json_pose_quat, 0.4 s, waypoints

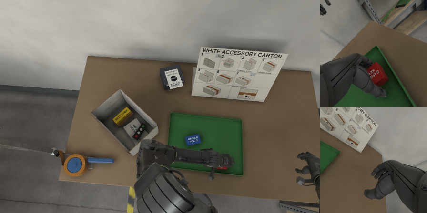R 523 -139 228, 4 1 -100, 94 34 4, 41, tips 13 12 105, 18 67 105, 3 66 105, -10 66 103, -23 68 92. L 351 57 20, 0 0 -100, -67 74 0, 69, tips 12 2 105, 17 -80 106, 4 -81 105, -10 -81 102, -23 -79 90. Base. Camera 109 259 1066, 23 22 -95, 68 -73 0
{"right": {"position": [0.523, -0.139, 0.228], "rotation": [0.013, 0.574, 0.818, 0.014], "gripper": 0.041, "thumb": [0.013, 0.012, 0.105], "index": [0.018, 0.067, 0.105], "middle": [0.003, 0.066, 0.105], "ring": [-0.010, 0.066, 0.103], "little": [-0.023, 0.068, 0.092]}, "left": {"position": [0.351, 0.057, 0.020], "rotation": [0.003, 0.358, -0.934, 0.000], "gripper": 0.069, "thumb": [0.012, 0.002, 0.105], "index": [0.017, -0.080, 0.106], "middle": [0.004, -0.081, 0.105], "ring": [-0.010, -0.081, 0.102], "little": [-0.023, -0.079, 0.090]}, "base": [0.000, 0.000, 0.000]}

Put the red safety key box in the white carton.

{"right": {"gripper": 0.042, "index": [0.018, 0.066, 0.105]}, "left": {"position": [0.352, 0.057, 0.020], "gripper": 0.048, "thumb": [0.012, -0.009, 0.105], "index": [0.017, -0.069, 0.106], "middle": [0.004, -0.067, 0.105], "ring": [-0.010, -0.069, 0.102], "little": [-0.023, -0.068, 0.092]}}
